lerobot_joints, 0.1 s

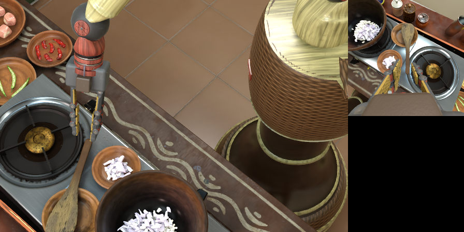R joints -14 30 15 97 46 32 -103, 646 264 995, 13 43 -89, 98 -21 5, 34. Torso joints 286. Camera 475 956 2205, -3 -51 -86, -100 5 1
{"j1.pos": -14.0, "j2.pos": 29.6, "j3.pos": 14.9, "j4.pos": 96.6, "j5.pos": 45.8, "j6.pos": 32.4, "j7.pos": -102.6, "grip.pos": 26, "t1.pos": 286.2}

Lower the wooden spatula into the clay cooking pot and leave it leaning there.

{"j1.pos": -12.8, "j2.pos": 32.0, "j3.pos": 15.2, "j4.pos": 94.8, "j5.pos": 47.5, "j6.pos": 34.0, "j7.pos": -101.3, "grip.pos": 26, "t1.pos": 286.3}
